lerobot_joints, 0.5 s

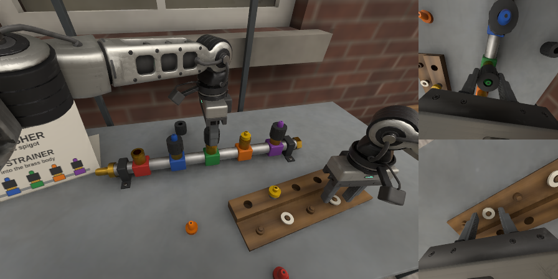R joints 79 79 -90 121 -97 82 -136, 349 -335 854, 0 0 -100, 3 100 0, 45. L joints 99 -2 -102 59 -76 85 155, 509 -43 932, 0 0 -100, 99 10 0, 40. Torso joints 366. Base. Camera 125 -7 1248, 76 -6 -65, -8 -100 0
{"right_j1.pos": 78.8, "right_j2.pos": 79.2, "right_j3.pos": -89.7, "right_j4.pos": 120.7, "right_j5.pos": -97.3, "right_j6.pos": 81.9, "right_j7.pos": -136.4, "right_grip.pos": 41, "left_j1.pos": 99.2, "left_j2.pos": -1.8, "left_j3.pos": -101.8, "left_j4.pos": 58.9, "left_j5.pos": -75.9, "left_j6.pos": 84.5, "left_j7.pos": 154.9, "left_grip.pos": 37, "t1.pos": 366.3, "forward.pos": 0.0, "left.pos": 0.0, "turn_left.pos": 0.0}

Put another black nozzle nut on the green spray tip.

{"right_j1.pos": 78.3, "right_j2.pos": 79.1, "right_j3.pos": -90.0, "right_j4.pos": 120.5, "right_j5.pos": -97.8, "right_j6.pos": 81.1, "right_j7.pos": -136.4, "right_grip.pos": 41, "left_j1.pos": 96.6, "left_j2.pos": -2.0, "left_j3.pos": -99.6, "left_j4.pos": 58.1, "left_j5.pos": -79.0, "left_j6.pos": 85.5, "left_j7.pos": 102.6, "left_grip.pos": 31, "t1.pos": 366.3, "forward.pos": 0.0, "left.pos": 0.0, "turn_left.pos": 0.0}
